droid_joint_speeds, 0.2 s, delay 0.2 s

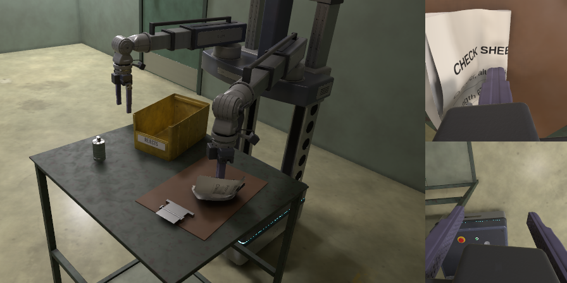R joints 3 79 79 0 -90 7, 608 -202 17, 0 0 -100, -17 -98 0, 80. L joints 20 149 159 -1 -88 -52, 725 415 17, 3 3 -100, -54 -84 -5, 0. Torso joints 545. Camera 1398 955 623, -67 -58 -47, -68 72 9

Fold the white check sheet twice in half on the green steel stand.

[0.00, -0.001, -0.001, 0.00, 0.00, 0.00, 0.00, 0.03, 0.011, 0.011, 0.01, 0.00, -0.03, 0.51, 0.000]
